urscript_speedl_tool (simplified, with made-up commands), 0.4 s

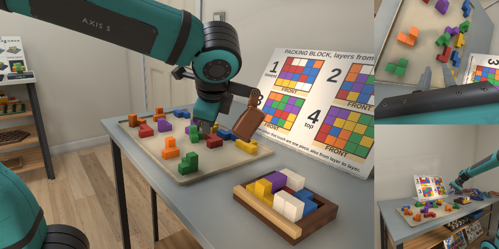R 54 219 584, 2 81 58, 35 -55 76, 28. Camera 321, 0 35 94, 100 0 0

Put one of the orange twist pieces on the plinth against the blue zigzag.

speedl(in_tool([0.066, 0.084, 0.078, 0.12, 0.41, -1.27]), a=5)
rq_move(191)
